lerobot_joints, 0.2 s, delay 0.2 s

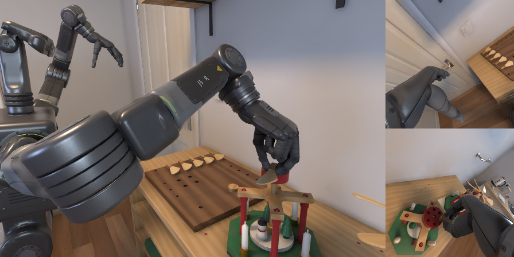R joints 142 69 -117 95 70 -100 77, 466 -505 232, 1 0 -100, 49 -87 0, 7, tips 15 33 124, 24 55 126, 6 56 126, -10 43 56, -22 42 51. L joints 152 57 -81 95 105 -115 42, 330 304 452, 0 0 -100, -100 0 0, 96, tips 15 12 123, 21 -106 124, 4 -106 125, -13 -107 122, -28 -104 102. Torso joints 249. Base. Camera 113 -785 437, 49 83 -27, 86 -52 -4
{"right_j1.pos": 141.7, "right_j2.pos": 69.3, "right_j3.pos": -116.8, "right_j4.pos": 95.3, "right_j5.pos": 69.7, "right_j6.pos": -99.9, "right_j7.pos": 76.8, "right_grip.pos": 8, "right_thumb_x.pos": 15.0, "right_thumb_y.pos": 32.9, "right_thumb_z.pos": 124.0, "right_index_x.pos": 24.2, "right_index_y.pos": 55.1, "right_index_z.pos": 126.1, "right_middle_x.pos": 5.7, "right_middle_y.pos": 55.5, "right_middle_z.pos": 125.6, "right_ring_x.pos": -10.0, "right_ring_y.pos": 43.4, "right_ring_z.pos": 55.6, "right_little_x.pos": -21.8, "right_little_y.pos": 41.7, "right_little_z.pos": 50.7, "left_j1.pos": 152.4, "left_j2.pos": 57.1, "left_j3.pos": -80.9, "left_j4.pos": 94.9, "left_j5.pos": 104.9, "left_j6.pos": -115.1, "left_j7.pos": 42.3, "left_grip.pos": 100, "left_thumb_x.pos": 15.0, "left_thumb_y.pos": 12.0, "left_thumb_z.pos": 123.1, "left_index_x.pos": 21.1, "left_index_y.pos": -105.7, "left_index_z.pos": 124.2, "left_middle_x.pos": 4.0, "left_middle_y.pos": -106.2, "left_middle_z.pos": 125.3, "left_ring_x.pos": -12.5, "left_ring_y.pos": -106.9, "left_ring_z.pos": 121.5, "left_little_x.pos": -28.1, "left_little_y.pos": -104.4, "left_little_z.pos": 102.2, "t1.pos": 248.8, "forward.pos": 0.0, "left.pos": 0.0, "turn_left.pos": 0.0}

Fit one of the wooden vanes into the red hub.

{"right_j1.pos": 141.2, "right_j2.pos": 69.5, "right_j3.pos": -116.9, "right_j4.pos": 95.5, "right_j5.pos": 69.5, "right_j6.pos": -99.5, "right_j7.pos": 77.2, "right_grip.pos": 0, "right_thumb_x.pos": 15.5, "right_thumb_y.pos": 38.7, "right_thumb_z.pos": 123.0, "right_index_x.pos": 22.8, "right_index_y.pos": 52.0, "right_index_z.pos": 124.8, "right_middle_x.pos": 5.7, "right_middle_y.pos": 52.5, "right_middle_z.pos": 124.6, "right_ring_x.pos": -10.3, "right_ring_y.pos": 42.9, "right_ring_z.pos": 55.6, "right_little_x.pos": -21.3, "right_little_y.pos": 41.3, "right_little_z.pos": 51.1, "left_j1.pos": 152.4, "left_j2.pos": 57.1, "left_j3.pos": -80.9, "left_j4.pos": 94.9, "left_j5.pos": 104.9, "left_j6.pos": -115.1, "left_j7.pos": 42.3, "left_grip.pos": 100, "left_thumb_x.pos": 15.0, "left_thumb_y.pos": 12.0, "left_thumb_z.pos": 123.1, "left_index_x.pos": 21.1, "left_index_y.pos": -105.6, "left_index_z.pos": 124.2, "left_middle_x.pos": 4.0, "left_middle_y.pos": -106.2, "left_middle_z.pos": 125.3, "left_ring_x.pos": -12.5, "left_ring_y.pos": -106.9, "left_ring_z.pos": 121.5, "left_little_x.pos": -28.1, "left_little_y.pos": -104.4, "left_little_z.pos": 102.2, "t1.pos": 248.8, "forward.pos": 0.0, "left.pos": 0.0, "turn_left.pos": 0.0}
